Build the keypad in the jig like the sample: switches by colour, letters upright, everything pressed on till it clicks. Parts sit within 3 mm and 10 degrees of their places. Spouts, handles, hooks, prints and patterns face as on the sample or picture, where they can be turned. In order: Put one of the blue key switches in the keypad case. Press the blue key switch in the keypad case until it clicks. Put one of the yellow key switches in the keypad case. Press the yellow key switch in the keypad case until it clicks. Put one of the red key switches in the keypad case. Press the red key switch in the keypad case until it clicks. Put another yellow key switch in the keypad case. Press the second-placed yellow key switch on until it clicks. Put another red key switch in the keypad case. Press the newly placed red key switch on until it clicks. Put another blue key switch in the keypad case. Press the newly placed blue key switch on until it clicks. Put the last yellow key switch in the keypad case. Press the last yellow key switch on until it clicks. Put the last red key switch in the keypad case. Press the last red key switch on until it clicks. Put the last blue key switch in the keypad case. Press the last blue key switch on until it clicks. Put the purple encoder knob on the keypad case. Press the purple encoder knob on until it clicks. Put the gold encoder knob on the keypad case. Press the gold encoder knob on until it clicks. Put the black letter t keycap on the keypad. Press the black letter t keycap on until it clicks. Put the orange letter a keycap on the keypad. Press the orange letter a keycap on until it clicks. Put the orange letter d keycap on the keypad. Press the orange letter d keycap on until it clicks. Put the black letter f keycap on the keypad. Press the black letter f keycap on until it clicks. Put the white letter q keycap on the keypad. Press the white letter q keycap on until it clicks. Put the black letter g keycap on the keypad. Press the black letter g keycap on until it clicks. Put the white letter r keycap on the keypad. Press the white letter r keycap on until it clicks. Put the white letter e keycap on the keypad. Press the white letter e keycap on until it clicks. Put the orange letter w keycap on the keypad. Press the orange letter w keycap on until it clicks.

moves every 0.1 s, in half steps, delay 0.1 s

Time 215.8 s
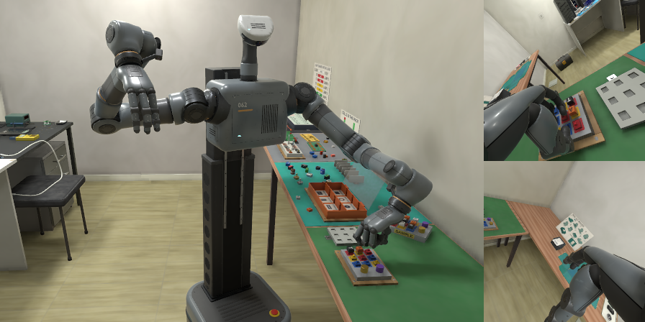C520 R438553463500600501547501412096t517487622i529606623m506607625r482607621e386568534 L596648477502600500596499529009t518472608i526436609m506456574r487460566e606600568

L501494504500498500500t500503500
L504488513501496501500
L507478529500490503500
L509468543500484503500
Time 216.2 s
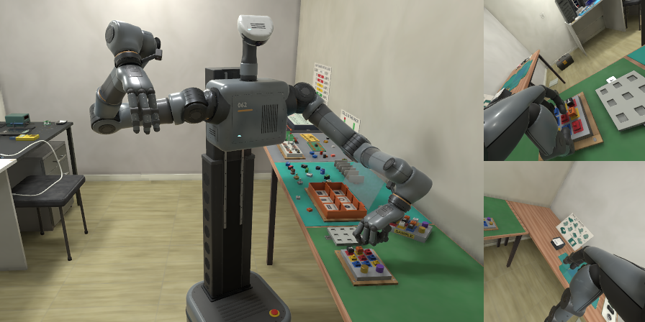C520 R438553463500600501547501412096t517487622i529606623m506607625r482607621e386568534 L596646479501600500595499531013t517474608i526433610m506456574r487460566e607600569

L511468550500480503500i500500499
L511472550500480503500
L508482536500486503500
L505490520500492503500
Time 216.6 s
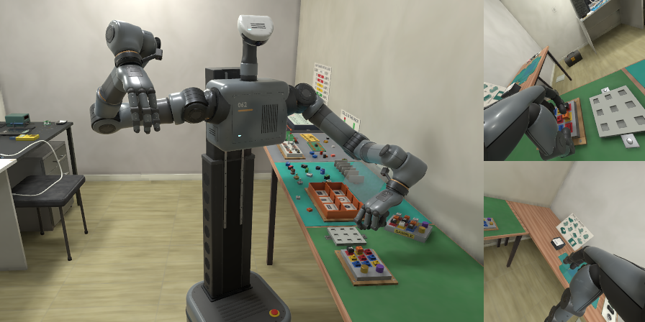C520 R438553463500600501547501412096t517487622i529606623m506607625r482607621e386568534 L598639490499600499589501545014t517475608i526433609m506456574r487460566e612603585

hold
hold
hold
hold
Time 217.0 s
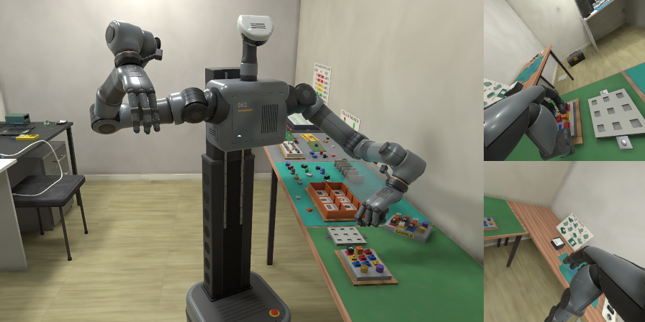C520 R438553463500600501547501412096t517487622i529606623m506607625r482607621e386568534 L599639490498600499589502546014t517475608i526433609m506456574r487460566e613603586

hold
B495500500
B486500500
B475500501
B466500501
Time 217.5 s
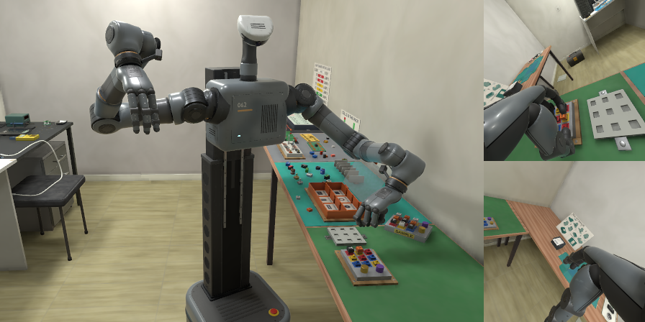C520 R438554464500600501547501412096t517487622i529606623m506607625r482607621e385568537 L598639492498600500589502546014t517475608i526433609m506456574r487460566e611603588

B457500501
B450500502
B444500502
B439500502
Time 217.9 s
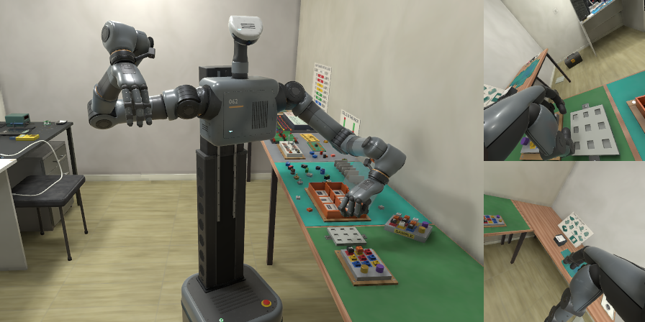C520 R429553481500600501547501412096t517487622i529606623m506607625r482607621e377568553 L589639508498600500589502546014t517475608i526433609m506456574r487460566e603603604

B434500501
B432500501
B432500501
B433500501
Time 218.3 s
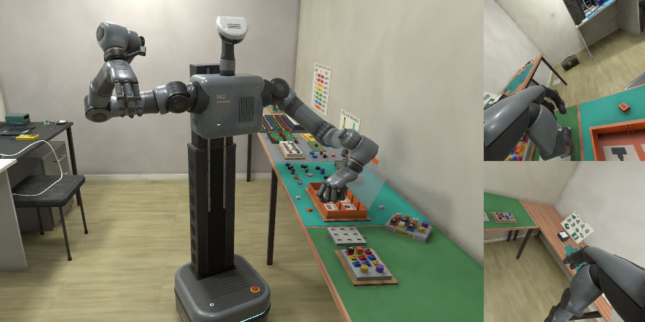C520 R416553506500600501547501412096t517487622i529606623m506607625r482607621e364568577 L576639534498600499589502546014t517475608i526433609m506456574r487460566e590603630

B437500501
B440500500
B446500500
B453500500
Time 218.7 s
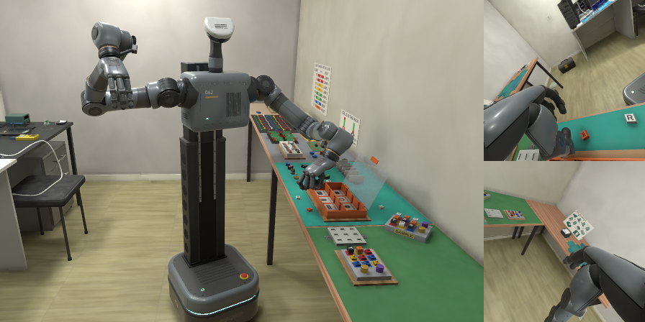C520 R403553531500600501547501412096t517487622i529606623m506607625r482607621e350568602 L563639559498600499588502547014t517475608i526433609m506456574r487460566e576603655

B461500500
B470500500
B480500500
B490500500
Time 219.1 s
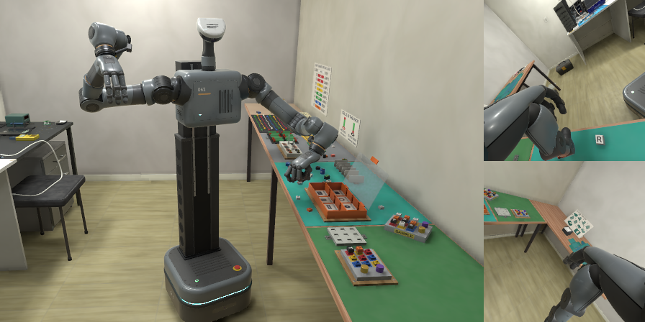C520 R394553547500600500547500412096t517487622i529606623m506607625r482607621e342568617 L554638575498600499588502547014t517475608i526433609m506456574r487460566e568603670

hold
hold
hold
hold
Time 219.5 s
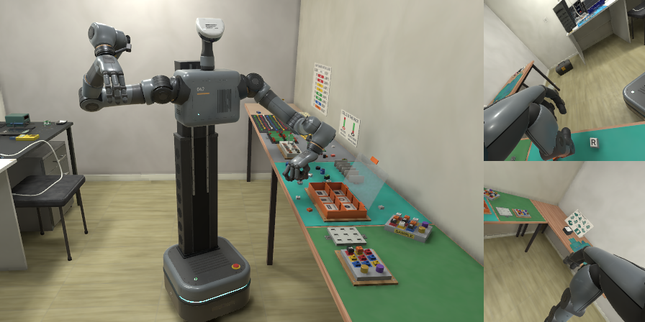C520 R394554548500600501548501412096t517487622i529606623m506607625r482607621e341568619 L554639577498600500588502547014t517475608i526433609m506456574r487460566e567603673

hold
hold
L500500500
hold
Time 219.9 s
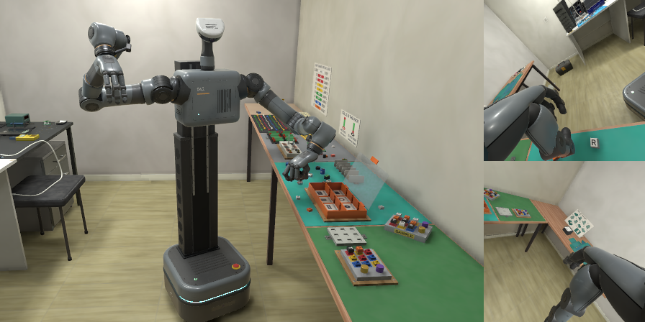C520 R393553549500600501547501412096t517487622i529606623m506607625r482607621e341568619 L553639577498600499588502547014t517475608i526433609m506456574r487460566e567603673

hold
L500500503
L504498510
L510498523500502500500
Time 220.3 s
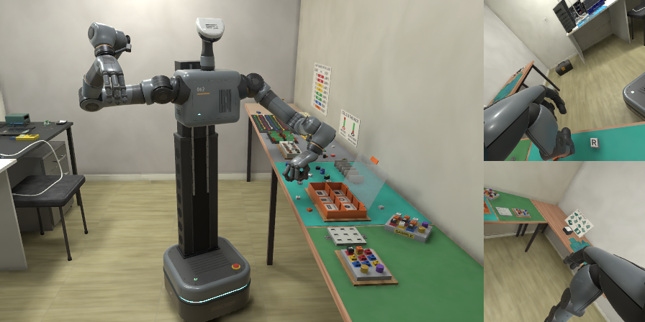C520 R393553548500600501547501412096t517487622i529606623m506607625r482607621e341568619 L553639577498600499588502547014t517475608i526433609m506456574r487460566e567603673

L522500548500504500500
L534500569500504500500
L540498585500504500500
L544498595500506500500
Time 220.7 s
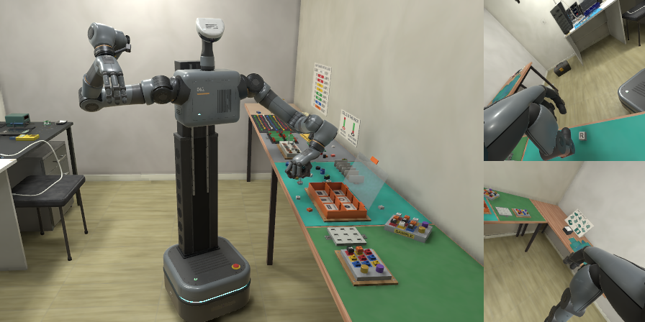C520 R393554548500600501547501412096t517487622i529606623m506607625r482607621e341568619 L558638586498600499589502545014t517475608i526433609m506456574r487460566e569603681

L544500598501506501500
L545500597503506500500
L545502597501508499500
L545502597500508500500
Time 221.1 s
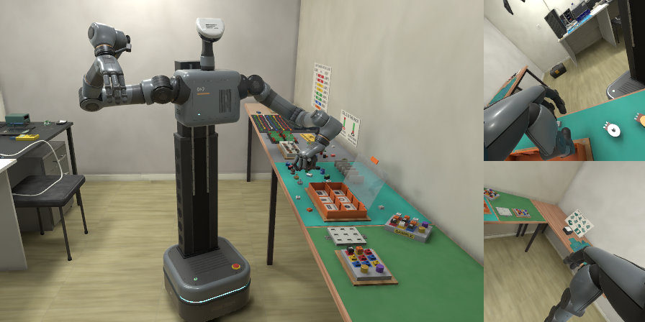C520 R393553548500600501547501412096t517487622i529606623m506607625r482607621e341568619 L569638610499600499591502541014t517475608i526433609m506456574r487460566e570599704

L545502600501506501500
L545502597503506500500
L545504597503506500500
L545506597503506500500
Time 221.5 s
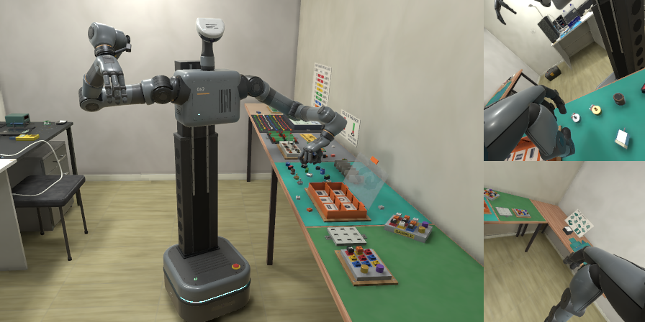C520 R393553548500600501547501412096t517487622i529606623m506607625r482607621e341568619 L578639629498600499593502537014t517475608i526433609m506456574r487460566e569595716

L547506598503506500500
L545506597500508500500
L545506597500508500500
L544506598503506500500e486474540
